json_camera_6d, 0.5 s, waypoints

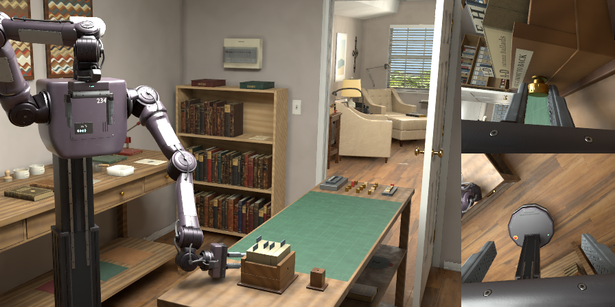R -417 -94 1681, -1 98 19, -84 9 -54, 110. L 46 373 1974, 93 6 37, -9 100 4, 24. Base. Camera 1650, 1 -98 -19
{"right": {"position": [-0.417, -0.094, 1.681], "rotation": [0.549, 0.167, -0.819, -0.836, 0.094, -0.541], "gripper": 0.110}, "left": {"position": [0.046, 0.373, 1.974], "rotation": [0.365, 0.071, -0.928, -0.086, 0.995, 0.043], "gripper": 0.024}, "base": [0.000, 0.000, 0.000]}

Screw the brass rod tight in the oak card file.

{"right": {"position": [-0.417, -0.093, 1.680], "rotation": [0.549, 0.168, -0.819, -0.836, 0.093, -0.541], "gripper": 0.110}, "left": {"position": [0.046, 0.373, 1.973], "rotation": [0.367, 0.034, -0.929, -0.110, 0.994, -0.007], "gripper": 0.039}, "base": [0.000, 0.000, 0.000]}
